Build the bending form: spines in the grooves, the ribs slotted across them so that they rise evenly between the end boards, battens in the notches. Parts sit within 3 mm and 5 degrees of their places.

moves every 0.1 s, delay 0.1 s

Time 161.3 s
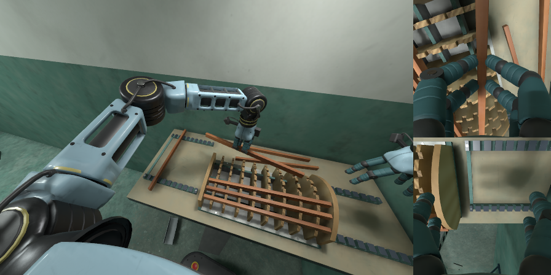C545 R630599301500600500596500473111t519434631i519566631m481566631r481434631e620542224 L540610343505600500548498588005t519510630i519489630m481489630r481511630e464544321

L542521485499480498500
L533530488499484499500
L520530492500489499500
L509526495
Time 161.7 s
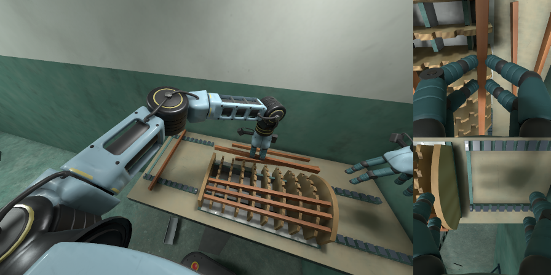C545 R630599301500600500596500473111t519434631i519566631m481566631r481434631e620542224 L552617339505600499531499595005t519510630i519489630m481489630r481511630e474548318

L502516498
L499508499
hold
hold
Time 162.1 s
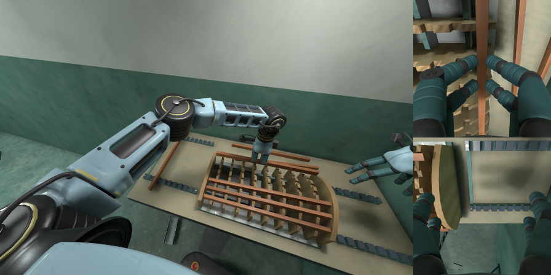C545 R630599301500600500596500473111t519434631i519566631m481566631r481434631e620542224 L554623338506600500528498596005t519510630i519489630m481489630r481511630e478552316

hold
hold
L497502499505500498500
L497506499511499496500e492490503
L496510497514499495500
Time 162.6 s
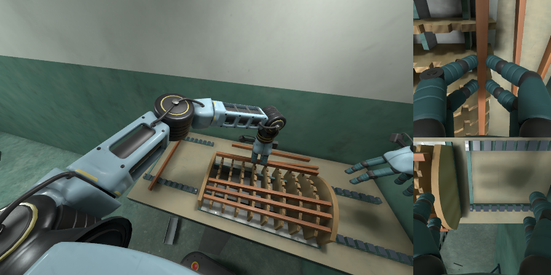C545 R630599301500600500596500473111t519434631i519566631m481566631r481434631e620542224 L553623338507600503528495596005t519510630i519489630m481489630r481511630e477552317

L497511495514500495500
L497509494510500496500
L498505495505500498500m500532478
L498505497497500500500
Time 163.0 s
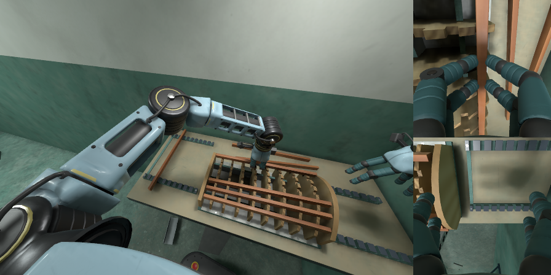C545 R630599301500600500596500473111t519434631i519566631m481566631r481434631e620542224 L553627338511598517526480594005t519510630i519489630m481489630r481511630e475548318

L499505499491501502500
L500507501487501504500
L500507502486501504500
L500506502489501503500
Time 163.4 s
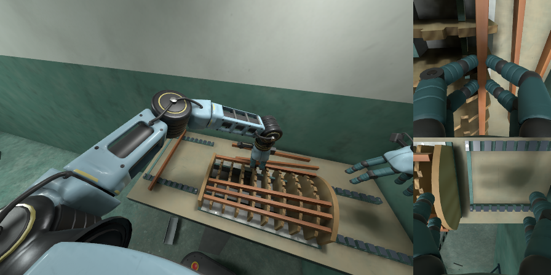C545 R630599300500600500596500473111t519434631i519566631m481566631r481434631e620542224 L553629338508599506527492596005t519510630i519489630m481489630r481511630e477552317

L499504501493500502500
L499502500496500501500
hold
hold
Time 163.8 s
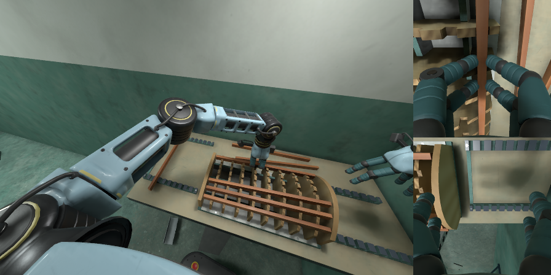C545 R630599301500600500596500473111t519434631i519566631m481566631r481434631e620542224 L554630338507600500528498596005t519511630i519489630m481489630r481511630e479554316

L498501500
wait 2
Lt500490496i500518491m500518491r500483492
Lt500501500i500501500m500501500r500501500
Lt500502500i500498500m500498500r500502500
Lt500504500i500496500m500496500r500504500
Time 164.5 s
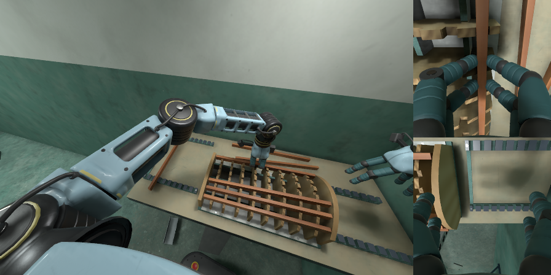C545 R630599301500600500596500473111t519434631i519566631m481566631r481434631e620542225 L554629338507600499528499596008t519512630i519488631m481488630r481512631e479555316

hold
hold
Lt500501500r500502500
Lt500502500i500498500m500499500r500502500
L499496499t500502501m500498501
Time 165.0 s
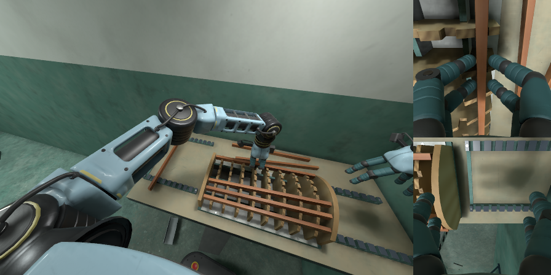C545 R630599301500600500596500473111t519434631i519566631m481566631r481434631e620542224 L553630338507600499528499596015t519515630i519484630m481485630r481516631e479555316

L499490499
L497480500501501500500i500499501
L493468501501502500500
L483461505501507500500
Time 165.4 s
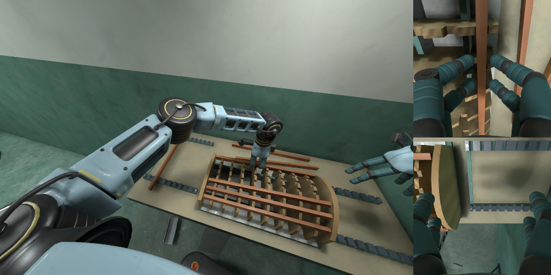C545 R630599301500600500596500473111t519434631i519566631m481566631r481434631e620542224 L553627338507600500528499596018t519517631i519483631m481483631r481517631e478553316

L468460509500513500500
L455468514500519500500
L447481517500523500500
L443493518500524500500
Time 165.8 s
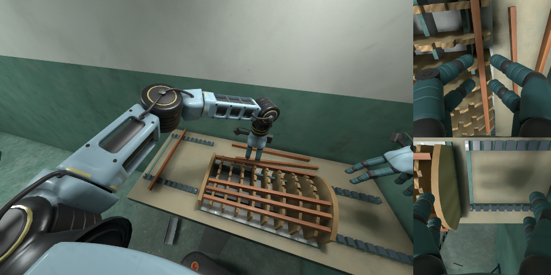C545 R630599301500600500596500473111t519434631i519566631m481566631r481434631e620542224 L543615342507600500542497591019t519517631i519482631m481483631r481517631e465545321

L442503518501525501500
L442509518501525501500
L442513518501525501500
L442516518501525501500
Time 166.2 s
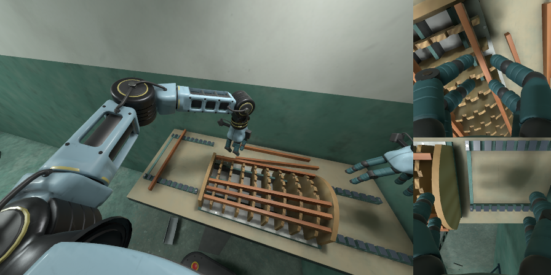C545 R630599301500600500596500473111t519434631i519566631m481566631r481434631e620542224 L528615347506600499563497578019t519517631i519482631m481483631r481517631e452545323

L442518518501525501500
L443519518501525501500
L443519518501525501500e465507496
L443519518501525501500
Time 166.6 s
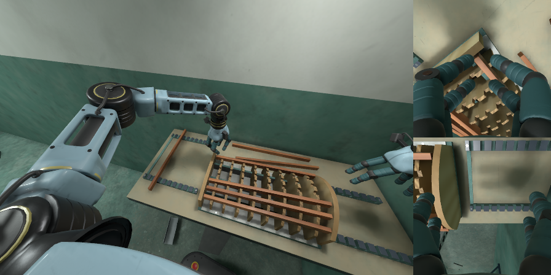C545 R630599301500600500596500473111t519434631i519566631m481566631r481434631e620542224 L507621354505600498584496554019t519517631i519482631m481483631r481517631e435549323

L443519518501524501500
L443518518501524501500
L443519518501525502500
L443519518501525502500
